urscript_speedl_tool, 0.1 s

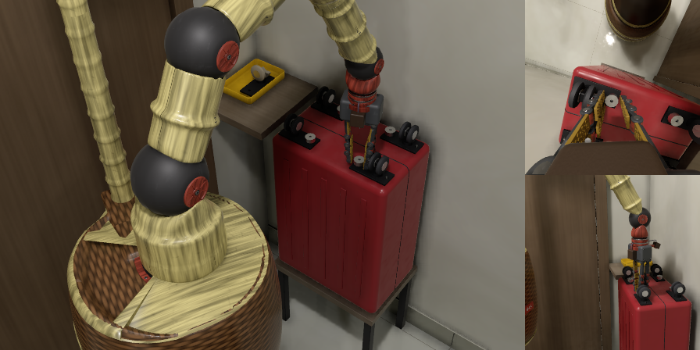R 172 1172 1280, 0 100 0, -95 0 32, 31. Camera 1206, -4 69 72, 100 5 0

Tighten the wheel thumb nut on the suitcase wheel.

speedl(in_tool([0.000, -0.001, 0.000, 0.00, 0.00, 0.00]), a=5)
rq_move(180)
